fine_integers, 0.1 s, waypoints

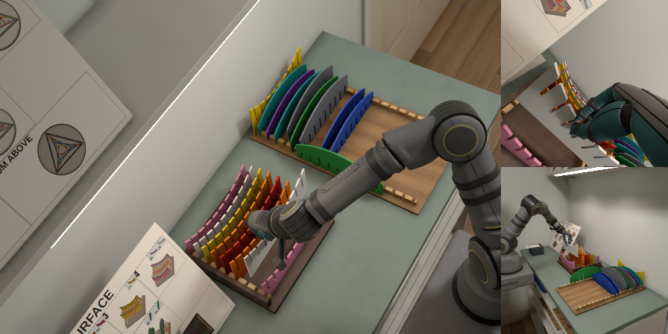R 500 141 176, 2 -13 -99, 100 -3 3, 0, tips 13 32 105, 19 44 105, 3 45 105. Base. Camera 10 623 1453, 40 -40 -83, -83 -55 -14
50012,14070,17647,21753,21112,-1109,0,1337,3241,10524,1919,4367,10529,293,4500,10525,0,0,0

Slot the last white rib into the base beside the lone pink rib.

50023,14014,12609,21506,21275,-715,94,1499,4635,10056,1737,3473,10153,365,4023,10264,4,-2,-1
